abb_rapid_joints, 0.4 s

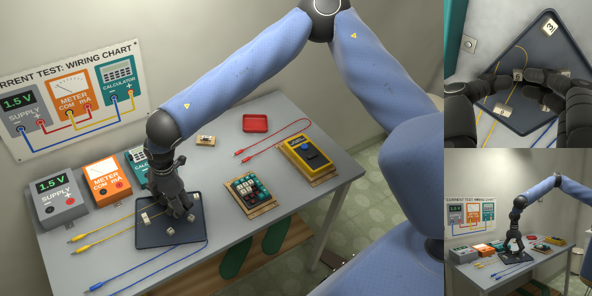R joints 119 -11 -110 100 -60 23 -6, 569 307 15, 1 1 -100, -88 -47 -1, 14, tips 0 -19 159, 15 17 160, -15 17 160. Torso joints 463. Camera -62 420 954, 62 -28 -74, -40 -92 1
MoveAbsJ [119.3,-10.5,-109.6,100.0,-60.0,23.3,-6.0], vmax, fine, tool0;
g_MoveTo 13.7;
Set_thumb [0.0,-19.0,159.0];
Set_index [15.2,17.3,160.0];
Set_middle [-15.2,17.2,160.1];
Set_torso [463.3];

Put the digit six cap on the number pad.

g_MoveTo 4.3;
Set_thumb [0.0,-16.2,158.1];
Set_index [15.2,13.8,160.1];
Set_middle [-15.2,9.5,160.1];
